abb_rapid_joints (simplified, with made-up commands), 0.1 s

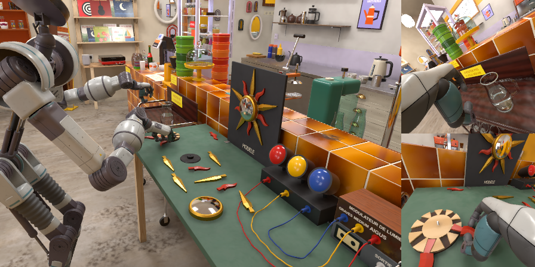R joints 58 5 -73 104 -6 -86 100, 583 279 14, 16 40 -90, 96 -26 6, 10, tips 25 36 133, 26 77 136, 9 55 81. L joints -8 45 37 124 8 -74 58, 475 715 147, 23 28 -93, -52 -78 -36, 18, tips 24 -31 133, 25 -85 135, 9 -54 93. Torso joints 481. Base. Camera 572 -1304 707, 12 92 -38, 99 -12 2
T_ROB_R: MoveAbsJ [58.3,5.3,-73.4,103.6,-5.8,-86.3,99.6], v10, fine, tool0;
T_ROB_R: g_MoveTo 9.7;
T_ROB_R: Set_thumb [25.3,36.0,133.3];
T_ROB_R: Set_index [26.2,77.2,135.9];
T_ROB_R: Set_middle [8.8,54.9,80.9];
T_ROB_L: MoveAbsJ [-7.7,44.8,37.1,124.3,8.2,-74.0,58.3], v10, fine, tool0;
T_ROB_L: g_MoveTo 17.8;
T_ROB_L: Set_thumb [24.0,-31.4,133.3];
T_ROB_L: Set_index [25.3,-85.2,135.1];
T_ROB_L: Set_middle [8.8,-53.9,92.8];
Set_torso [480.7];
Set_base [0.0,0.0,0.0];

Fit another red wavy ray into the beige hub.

T_ROB_R: MoveAbsJ [58.5,5.7,-74.1,102.8,-4.7,-84.5,99.5], v40, fine, tool0;
T_ROB_R: g_MoveTo 0.0;
T_ROB_R: Set_thumb [25.4,39.4,132.1];
T_ROB_R: Set_index [26.4,74.0,134.7];
T_ROB_R: Set_middle [8.8,54.9,81.0];
T_ROB_L: MoveAbsJ [-7.7,44.8,37.0,124.3,8.1,-74.0,58.3], v10, fine, tool0;
T_ROB_L: g_MoveTo 17.9;
T_ROB_L: Set_thumb [24.1,-31.5,133.3];
T_ROB_L: Set_index [25.1,-84.9,135.2];
T_ROB_L: Set_middle [8.8,-54.1,92.2];
